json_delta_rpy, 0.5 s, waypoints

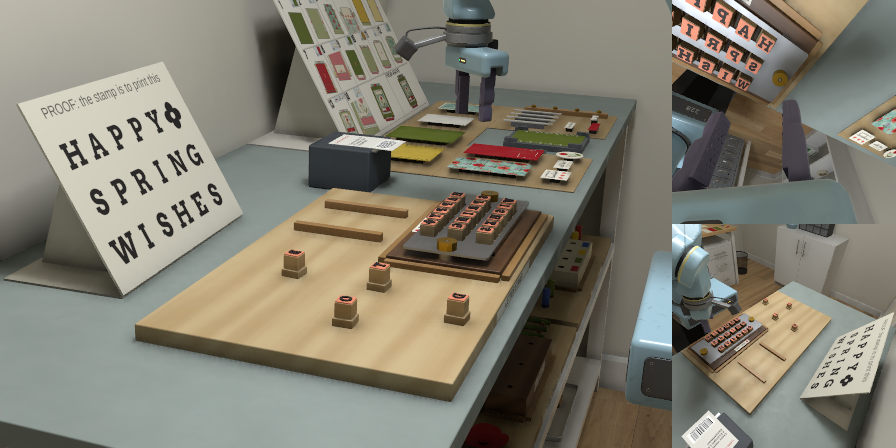R 469 -150 1009, -1 0 -100, 72 -69 0, 50. Camera 135 1245 1287, 34 -89 -31, -93 -36 2

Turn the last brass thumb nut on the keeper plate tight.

{"arm": {"position": {"x": 5.3, "y": 3.5, "z": 4.5}, "rotation": {"roll": -0.1, "pitch": 0.1, "yaw": 6.8}}}
